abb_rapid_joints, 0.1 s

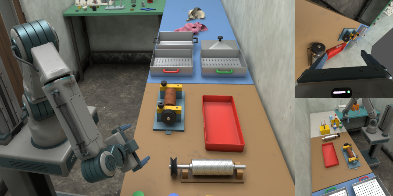R joints 44 31 4 115 52 82 79, 446 -101 1037, 19 88 -43, -58 46 67, 110. Torso joints 544. Camera 646 -730 1647, -20 81 -55, 98 20 -5
MoveAbsJ [44.1,30.6,3.8,115.2,51.8,82.2,79.2], vmax, fine, tool0;
g_MoveTo 110.0;
Set_torso [543.7];

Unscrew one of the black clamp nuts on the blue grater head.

MoveAbsJ [35.1,30.4,-0.2,114.4,49.7,80.0,84.7], vmax, fine, tool0;
